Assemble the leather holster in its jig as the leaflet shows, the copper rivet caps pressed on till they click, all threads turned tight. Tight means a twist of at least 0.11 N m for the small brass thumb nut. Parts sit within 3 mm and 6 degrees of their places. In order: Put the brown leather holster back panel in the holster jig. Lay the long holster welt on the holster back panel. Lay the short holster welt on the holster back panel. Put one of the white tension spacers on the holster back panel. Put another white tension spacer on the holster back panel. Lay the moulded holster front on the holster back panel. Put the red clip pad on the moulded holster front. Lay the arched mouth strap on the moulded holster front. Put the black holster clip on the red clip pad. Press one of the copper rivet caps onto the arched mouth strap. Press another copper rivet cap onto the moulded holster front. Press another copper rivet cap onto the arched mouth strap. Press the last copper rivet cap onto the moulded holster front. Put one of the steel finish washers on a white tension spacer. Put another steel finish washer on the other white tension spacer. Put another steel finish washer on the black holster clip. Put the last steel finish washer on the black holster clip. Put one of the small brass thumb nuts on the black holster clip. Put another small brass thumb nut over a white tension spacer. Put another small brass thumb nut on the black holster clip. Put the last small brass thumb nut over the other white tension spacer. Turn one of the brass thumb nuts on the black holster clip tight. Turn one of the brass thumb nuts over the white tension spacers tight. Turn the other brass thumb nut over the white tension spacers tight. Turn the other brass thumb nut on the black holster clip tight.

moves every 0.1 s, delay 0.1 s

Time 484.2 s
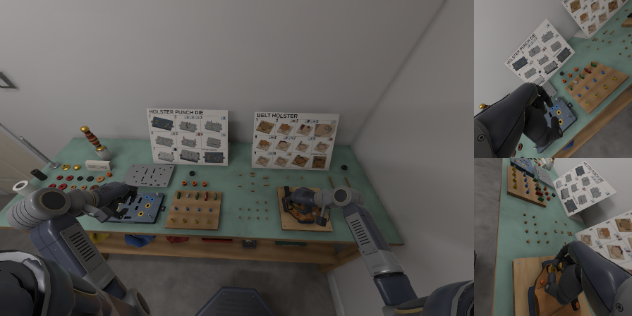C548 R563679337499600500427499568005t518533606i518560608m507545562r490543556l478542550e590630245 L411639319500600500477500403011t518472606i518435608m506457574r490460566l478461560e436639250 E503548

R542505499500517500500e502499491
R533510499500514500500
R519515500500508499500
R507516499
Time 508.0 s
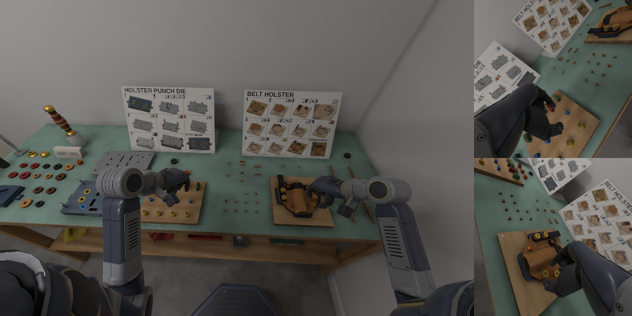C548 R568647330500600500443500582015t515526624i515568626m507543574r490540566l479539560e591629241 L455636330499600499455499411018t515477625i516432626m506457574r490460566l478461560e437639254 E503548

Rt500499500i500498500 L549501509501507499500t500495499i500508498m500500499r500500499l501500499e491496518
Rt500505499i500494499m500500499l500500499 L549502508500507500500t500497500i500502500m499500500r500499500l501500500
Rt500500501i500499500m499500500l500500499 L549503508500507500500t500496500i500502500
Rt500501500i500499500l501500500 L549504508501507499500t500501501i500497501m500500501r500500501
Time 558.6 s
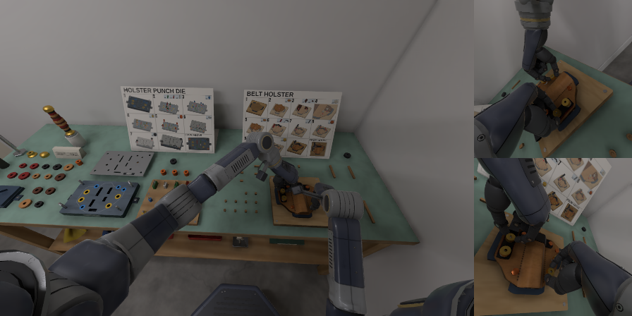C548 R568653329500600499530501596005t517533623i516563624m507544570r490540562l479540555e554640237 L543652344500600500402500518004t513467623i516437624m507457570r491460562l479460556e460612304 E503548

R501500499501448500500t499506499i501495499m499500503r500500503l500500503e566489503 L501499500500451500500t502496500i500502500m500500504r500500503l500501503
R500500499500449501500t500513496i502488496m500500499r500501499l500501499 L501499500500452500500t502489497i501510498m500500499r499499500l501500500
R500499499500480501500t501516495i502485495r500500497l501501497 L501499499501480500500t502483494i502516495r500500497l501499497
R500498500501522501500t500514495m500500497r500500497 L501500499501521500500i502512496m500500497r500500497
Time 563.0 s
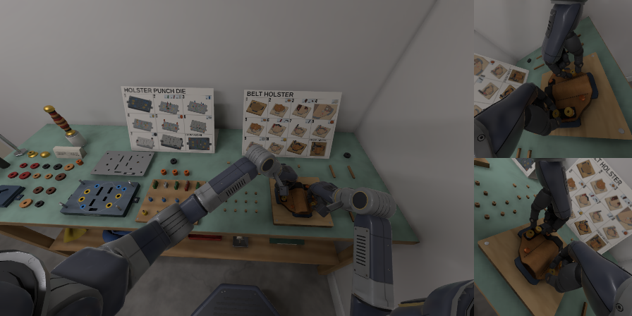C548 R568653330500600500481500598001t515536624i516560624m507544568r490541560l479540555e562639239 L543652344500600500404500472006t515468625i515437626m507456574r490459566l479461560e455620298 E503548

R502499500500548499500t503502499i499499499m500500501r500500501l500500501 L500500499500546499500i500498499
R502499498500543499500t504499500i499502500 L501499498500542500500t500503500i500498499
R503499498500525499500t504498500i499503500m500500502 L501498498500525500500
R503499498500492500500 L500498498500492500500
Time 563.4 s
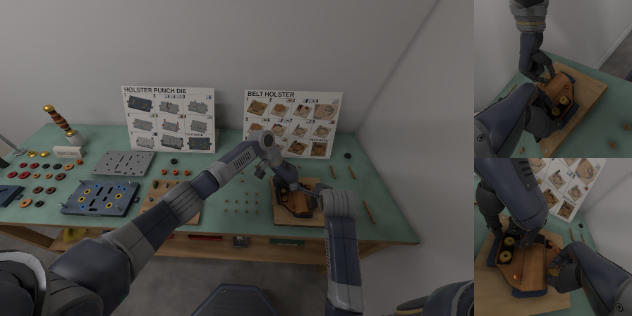C548 R568653330499600500552501586002t514535624i516562624m507543568r490541561l479540555e557640238 L543652344499600500409499541011t515471624i515434625m507456574r490459566l479461560e465606307 E503548

R499499498500467500500 L498499499500468500500i500501500
R498499498500455500500 L497499499500457499500
R498500499500449500500t498500500i499503501m500500503r500500502l500499502 L499499499500451499500t500498500i500499501e483532474
R500500500501447500500t499504499i500499500m499500505r500500505l500499504 L501499499500448500500t500496500i500503501
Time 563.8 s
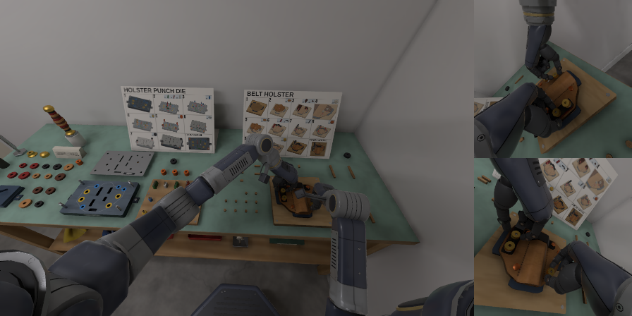C548 R568653330500600499518501598006t516533624i516564625m507544569r490541561l479540555e554640238 L543652345499600500400499507011t515472625i515434625m507456574r490459566l479461560e458614303 E503548

R501499499501446501500t500511497i501491498m499500502r500500502l500499501 L501499499500448500500t500495499i500503499
R501499499501470501500t501518494i503484495m500500497r500501498l500501498 L501499499t501489497i502511497m500500498r500500498l500499498
R500499500501515501500t500517494i502486495m500500497r500500497l501500497 L500500499500514500500t500497499i500504499m499500500r501500500l501500500
R498499500500545500500i502486495m500500497r500500497l501501498 L498500500500543500500t501492498i501509498m500500499r500500498l500500499
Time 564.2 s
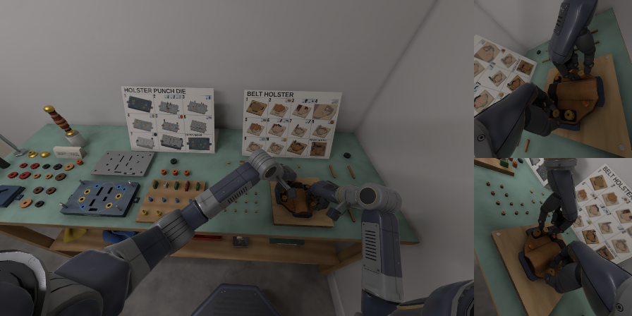C548 R568653330500600500453500588002t518535624i516562624m506543571r490541563l478540557e572637241 L543652345500600500416500445005t515467624i516438624m507456573r490459566l479461559e456623294 E503548

R498499500499554500500t499516494m500500497r499500497l501501498 L498500500500552500500t501485495i502514495m500500497r500500497l500500497
R501499500500553500500m500500497l500500498 L499500500500551500500t501484495i503518494l501500497
R502499499500548499500t501515495m500500497r500501497l500500498 L500500500500546500500t500486495m500500497r500500497l501499497
R502499498500544499500 L499500499500542500500t499487495i503517494m500500497r500500497l501499498
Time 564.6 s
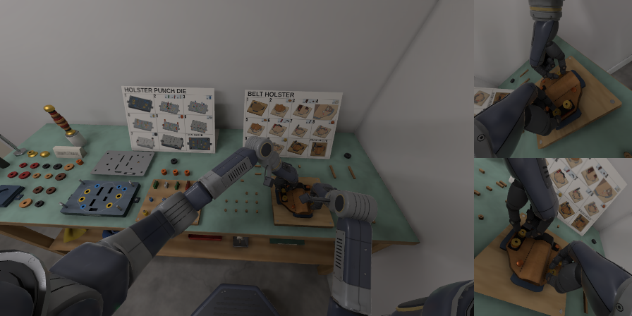C548 R568653330499600499524501597000t514537623i517560624m506543567r490541559l479541554e553640237 L543652344499600500401500513002t517465623i515438625m506456571r490459563l479461556e460613303 E503548

R504499499500532499500t506515495m500501497r500501498l500501498 L499499499500530500500t499489496i503516494m500500497l500500498
R505499498500515499500 L499499499500514500500t499491497i503515495m500500497r500499497l500500498
Rt504510496i500492497r499501498 L498499498t498492497i502514495m500500497l500500498
Rt502509497i500493498m500501499l500501499 Lm500500497r500499497l500499498
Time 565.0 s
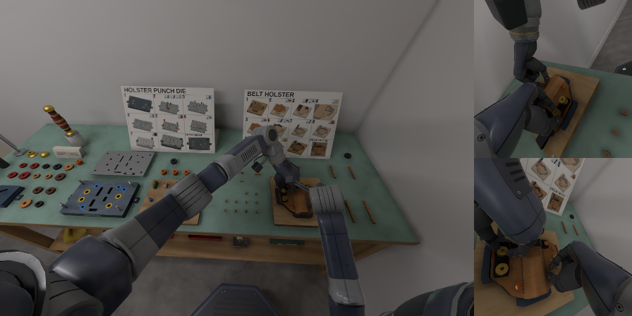C548 R567653330499600501564500577000t515539623i518558623m506544564r490542557l478541552e560639240 L543652344500600500415500553002t516464623i516438625m507456567r490459559l479460554e469603308 E503548

Rt502508497i500494498r500501499 Li502513496
R505499497499500499500t501506498i500496498m500500501r500500501l500500501 Lt500496499i501507498m500500499r500500499
R505499497499499499500t501498500i499501500m500499505r500498503l501498503 L498500499500498500500t501500500i501500500m500500502r500500501l500501501
R504500496499488499500t500491501i498506501m500499508r500498506l501499505 L498500499500487500500t501502500i500499500m500500502
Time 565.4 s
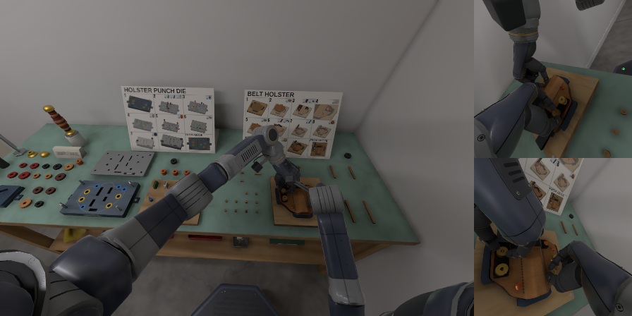C548 R567653330499600500564500577000t515539623i518558624m506545563r490543556l478542551e560639240 L543652344500600500416500554003t515465623i515437625m507456564r490458557l478459552e469603308 E503548

R503500496499471499500t499490502i497507502m500501507r500499508l500499504 L498500499500472501500i500499500r500500501
R503500497500459500500t499490502i498507502m500501504r500499506 L499500498500461501500t500502500
R500500498500452500500i498503501m500500502r500500504l500500502 L500499498500455500500t500501500
R499500499501448500500t500503500i500497500m500499503r500500502l501499503 L500499499500451499500t499501501m499501508r500501508l501501507
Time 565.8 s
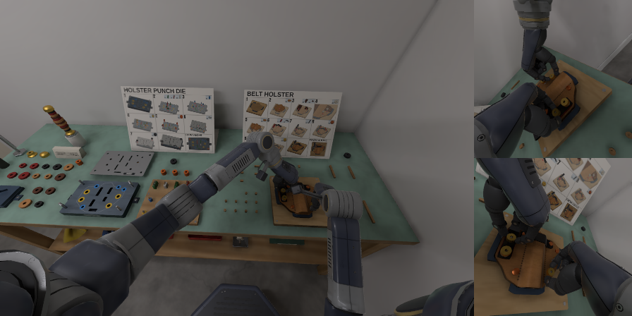C548 R568653330500600499530501595011t515529625i515565625m506545571r490540564l478540556e552640238 L543652344499600500402499518006t516467623i515435625m507456566r490459558l478460553e460612303 E503548

R499500500501447501500t500508499i500495499e553494509 L500499500500449499500t500497500i501506499r500501507l501501506
R499500499500449501500t501514497i502489497m500499499r500500498l501499500 L500499499500452500500t501490497i502513496m500500503r500500503l500500502
R500499498500483500500t502518494i503484494m500500497r500500497l500500497 L500499498500484500500t501484495i502518494m500500497r500500497l501500498
R499499499500527501500i502487496r500500497l501500497 L500500498500526500500l501499497
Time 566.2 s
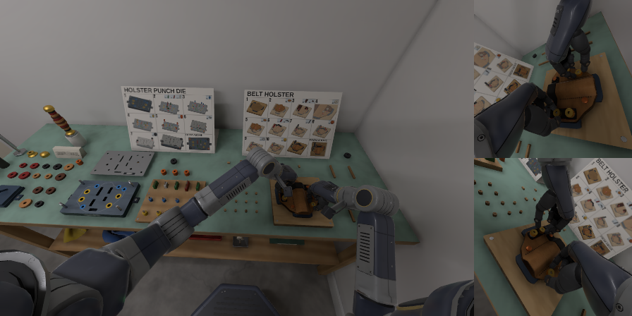C548 R568653330500600500454501589004t515533624i515561625m506544573r490540566l479539559e571637241 L543652345500600500415500447003t515466624i516438625m506457573r490460564l479461558e456623294 E503548

R497499499500549500500t500514495m500500497r500500497l501501498 L498500499500547500500t503484494i502514495m500500497r500500497
R498499499500553500500t501516495i502486495m500500497r500500497l501501498 L498499499500552500500m500500497r500500497l500500498
R500499499500551500500t504516495m500500497r500500497l500500498 L499500499500549500500t501485495m500500497l500500498
R502499499500547499500t504512496i501489496m500500497r500500497l500500498 L500500499500544500500i503517494m500500497r500499497l500500498
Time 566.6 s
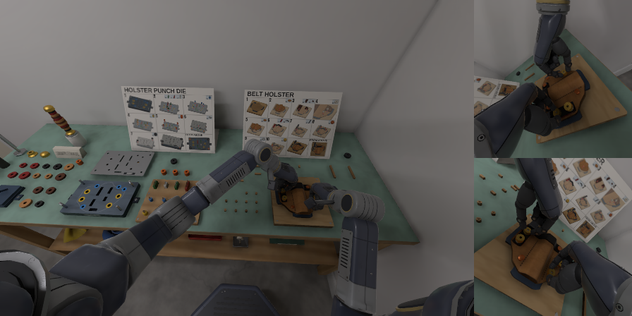C548 R568653330499600500510500599001t513535623i516560625m507544569r490540562l479540555e553640238 L543652345500600500400500500001t517464623i515438625m506457568r490460560l479461555e458616301 E503548

R502499498500541499500t504508498i500493498m500500497r500501497l500500498 L500499499499540500500
R503499498500526499500t505507498i500494498m500500497l500501498e532498512 L499499498499526500500t499488496m500500497l500499498
R504499497499510499500t503504499i500495499m500500497r500501498l500501498 Li503517495m500499498r499499498
R503499496499503499500t504504499i500497499m500501498r500501498
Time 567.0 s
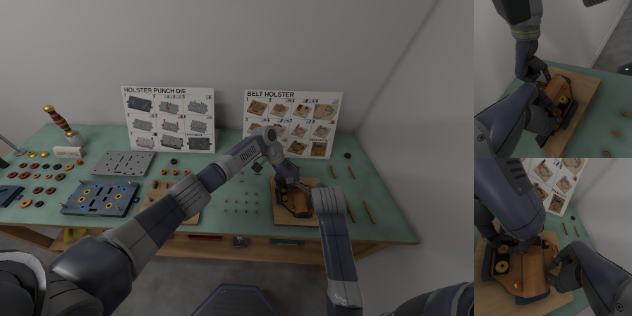C548 R567653330499600501562500578000t514536623i517559624m507544565r490541558l479540552e559639239 L543652344501600500415501553001t517464623i515438625m506457565r491459558l479460552e468603308 E503548

Rt503503499i499499499 Lt498489496i503516495m500499499r499499499l500499499
Rt504501500i499500500m500500501r500501500l500500501 Lt498491497i503514495m500499499r500499499
Rt503500500i499501500m500500502r500500502l500500502 Lt497494498i502512496
Rt503503499i500495498m500499502 Lt497495498i501510496l500499500
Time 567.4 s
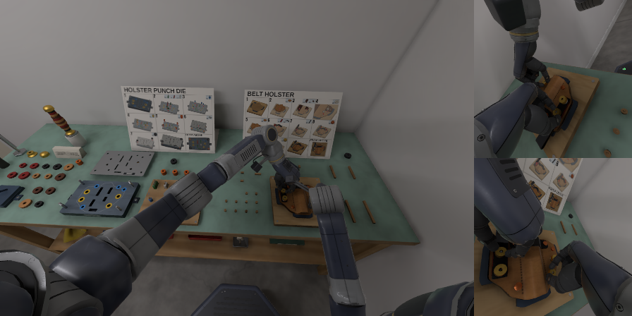C548 R567653330499600501564500577002t515536624i516561625m507545564r490542557l478541551e561639240 L543652344501600500416501554002t517464623i516437625m506455563r490458556l478459551e468603308 E503548

Rt499503499i500496499m500500501r500500501 Lt498495499i501508498
R500500499499499500500t499501500i500498500m500500499r500500499l500500499 Lt500497499i501503499
R500500498499496500500t499500500i500501500 L499499499500497501500t501500500i501499500l500501500
R499501498499481500500t499498500i500502500 L499500499500483501500t501502500i501498500
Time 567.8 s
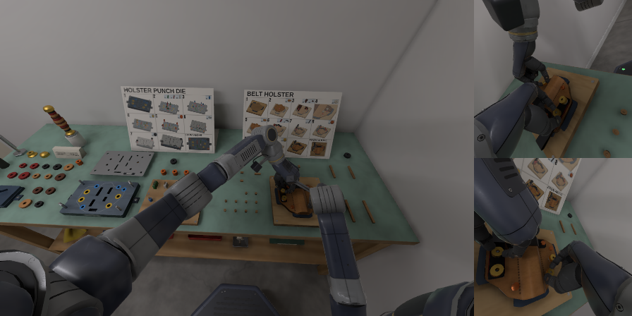C548 R568653330499600500564500577004t518534624i516562625m507544565r490542558l478541553e561639241 L543652344500600500416500553004t516465624i515437625m506455563r490457556l478458551e468603308 E503548

R499501498500465500500t499498500i500503500 L499500498500467500500t500502500i500498500
R499500498501457500500 L498499498500458500500
R499499499501451500500 L499499499501454500500
R500500500501448500500t498500500i500497500m499499510r500499509l501498508 L500499499501450500500t498500501i499503501m500501512r500502510l501502509
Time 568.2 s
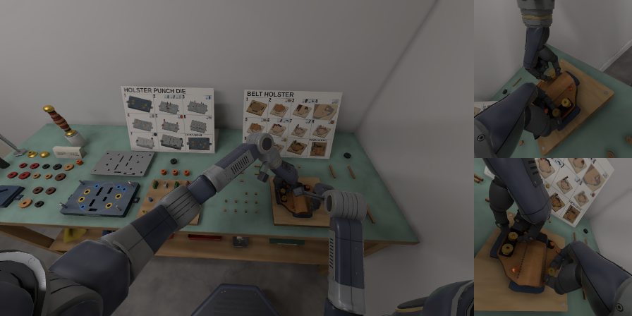C548 R568653329499600499525501597007t517532624i516565625m507544564r490542558l478541552e552640238 L543652345499600500401499513007t517467624i516435625m506455563r490457556l478459551e459613303 E503548

R501500500501446500500t498504499i500497499r500499508l501498507 L501499498500449499500
R501499499500456500500t498499500i500498500l501499506 L501499499500459499500t499501501i500501500
R500499499500496500500t499505499i500497499m500501502l500500501 L500499499500496500500i500502499
R498500499500534501500t500511497i501491497m500501498r500500498l500501498 L499500499500532501500t500499500
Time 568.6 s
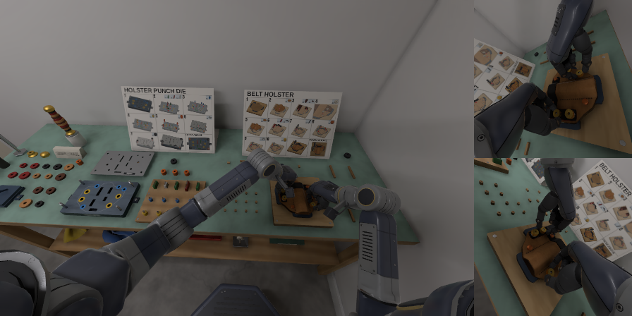C548 R568653330500600500452500588005t516532624i516563625m506543573r490540565l479539559e572637241 L543652345500600500416500445006t515468625i515437626m507456574r490459565l478461559e455623294 E503548

R497499499500550500500t501517494i502484494m500500497r500500497 L497500500500548500500
R498499499500553499500t502514495i502487496l501500498 L498499500500551500500t500501499i500498500
R499499499500550500500t503505499i501495499m500500501r500500501l500499501 L500499500500548500500t500503499i500497500
R500498499500545500500t504499501i500502501m500500502r500500502l500500502 L501499499499543499500t500504500
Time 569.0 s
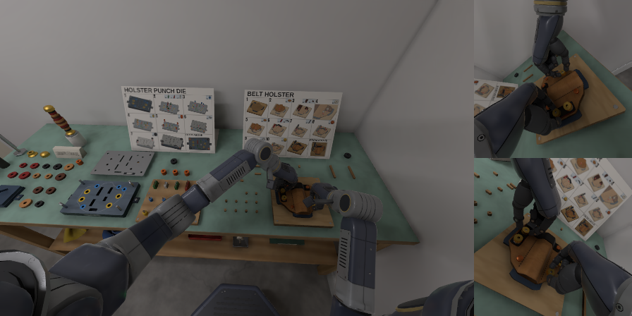C548 R568653330500600499514501599002t511534623i516560624m506543571r490541563l479540557e553640238 L543652345499600500400499503007t515468625i515436625m506456575r490459566l478461560e458615302 E503548

R501499499500536499500t505498500i499503500l500500502e531499509 L501499498499534499500i500499500
R501499498500506499500r500500501 L500498499500505499500
R500499498500475500500t501500500 L499499499500475500500
R498499499500459500500 L497499498500460500500
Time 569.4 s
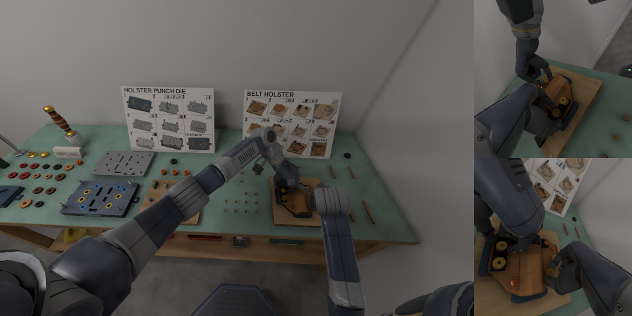C548 R568653329499600499554501584006t515532624i516562624m506543573r490541565l479539559e556640238 L543652344500600500410500543012t515472625i515434625m506456575r490459566l478461560e464606307 E503548

R498499499501451500500 L498498498501454500500
R500500499501447500500i499503501m500500501r500500501e540497505 L500499499500450500500t500498500i500503500e488530473
R501500500501447500500t501507498i500496499m500500499r499500500l500500499 L501500499500449500500t501493499i501506499m500500499l501500499
R501499499501455500500t501514496i501489497m500500497r500500497l500500497 L501500499501457500500t501486496i501512496m500500497r500500497l501500497
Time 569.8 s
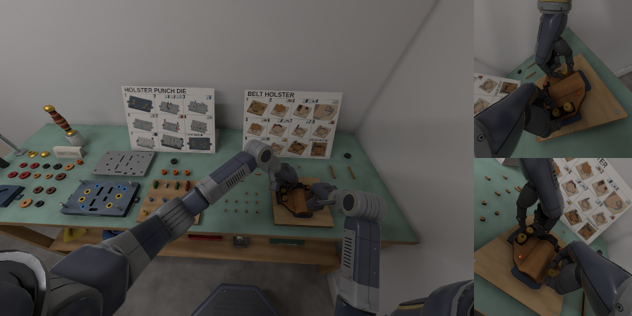C548 R568653330500600499486501599007t515532624i516564624m506544573r490540565l479539559e561639239 L543652344500600499403500476011t515472625i515435626m506456575r490459566l478461560e457619298 E503548

R500499499500493501500t501517494i502485495r500500497l501500497 L500499500501494500500t502481494i503517494
R499499500500534501500m500500497r500500497 L499499500500532500500m500500497r500500497l501500497
R498499500500551500500i502486496m500500497r500500497l501501498 L498499500500549500500m500500497r500500497l501500497
R498499500500554499500t501516495i502487496m500500497l500500498 L498499500500552500500m500500497
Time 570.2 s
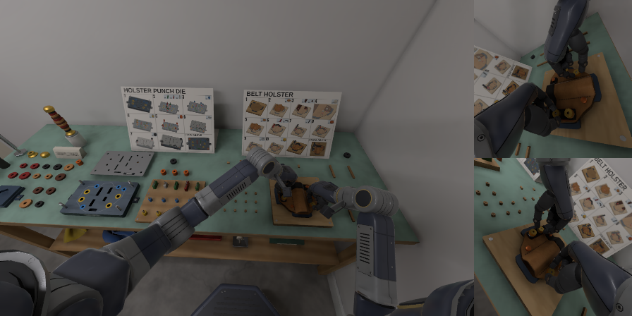C548 R568653330499600500474500597002t516535623i516561624m506544570r490540562l479539556e564639239 L542652345499600500407499465003t516466624i516440624m507456572r490459563l479461557e455621296 E503548

R500499499500550499500t505516495m500500497r500500497l500500498 L499499500500548500500t500486495i502515495m500500497r500500497l500500498
R501499498500544499500m500500497r500500497l500500498 L500499499499544499500t499487495i502516494m500500497r500499497l500500498
R503499498500539499500e537498512 L500499499499538499500
R504499498500524499500t504512496i501489496m500500497r500501498l500501498 L499498499500523500500t497488496m500500497r500499498l500499498
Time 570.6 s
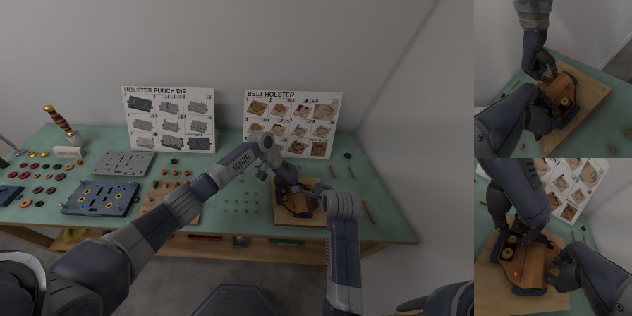C548 R567653330499600500546501589000t514537623i516560624m506544566r490540559l479540553e554640238 L543652344500600500406500535002t518464623i516438625m507456568r490459559l479461554e464608306 E503548

R504499497500509499500t501507498i501491497 L498498498500509500500
Rt500506498i500494498m500501498 Lt496489496m500500497r499499498
Rt500505498i500495498r499501499l500501499
Rt500504498i500496498 Lm500499498r500499499l500499499
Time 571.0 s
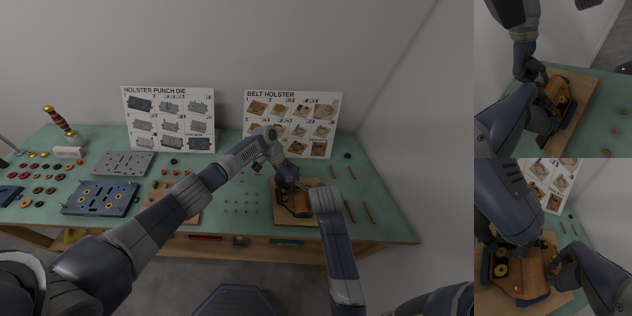C548 R567653330499600501564500577000t517539623i517558624m506544563r491541557l479541552e561639240 L543652344500600500415500553002t518463623i515437625m507456564r490458557l479460552e469603308 E503548

Rt500503499i500497499 Lt497492497i502513496
Rt500501500i500499500r501500500 L498499498500499500500t500497499i501504499m500500501l500500501
R503501496498496499500t499500500i500501500l500499501 L498499498500496500500t501501500i500499500r500501500l500501501
R503501496498481500500t500499500i500502500 L498499498500483500500t501502500i500498500
